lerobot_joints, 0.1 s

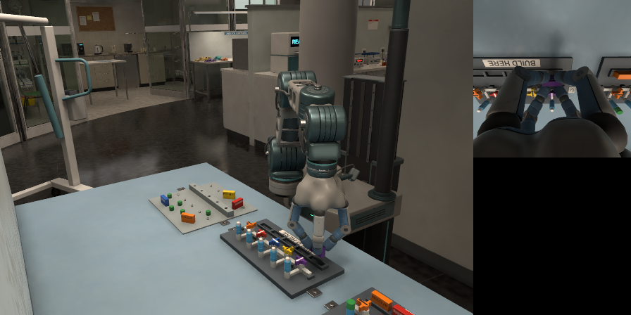R joints -3 -58 25 76 1 78 14, 432 391 66, 1 0 -100, 68 73 0, 18, tips 0 -19 156, 19 0 157, 0 18 157, -19 0 156. Torso joints 497. Base. Camera 928 916 502, -47 -82 -32, -86 51 -3
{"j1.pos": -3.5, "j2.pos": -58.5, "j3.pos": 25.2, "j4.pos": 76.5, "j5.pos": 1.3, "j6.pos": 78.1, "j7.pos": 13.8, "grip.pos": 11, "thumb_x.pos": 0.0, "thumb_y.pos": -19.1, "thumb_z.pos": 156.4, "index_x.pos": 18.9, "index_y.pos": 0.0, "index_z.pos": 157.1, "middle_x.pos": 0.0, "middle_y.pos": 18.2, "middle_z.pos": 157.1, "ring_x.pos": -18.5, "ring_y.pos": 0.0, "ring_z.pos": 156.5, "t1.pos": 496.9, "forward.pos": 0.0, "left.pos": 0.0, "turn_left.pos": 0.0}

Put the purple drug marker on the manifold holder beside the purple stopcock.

{"j1.pos": -1.7, "j2.pos": -64.7, "j3.pos": 22.3, "j4.pos": 82.8, "j5.pos": 11.4, "j6.pos": 70.3, "j7.pos": 8.6, "grip.pos": 2, "thumb_x.pos": 0.0, "thumb_y.pos": -13.5, "thumb_z.pos": 153.9, "index_x.pos": 8.6, "index_y.pos": 0.0, "index_z.pos": 152.4, "middle_x.pos": 1.0, "middle_y.pos": 7.2, "middle_z.pos": 152.1, "ring_x.pos": -9.9, "ring_y.pos": 0.0, "ring_z.pos": 152.2, "t1.pos": 496.9, "forward.pos": 0.0, "left.pos": 0.0, "turn_left.pos": 0.0}
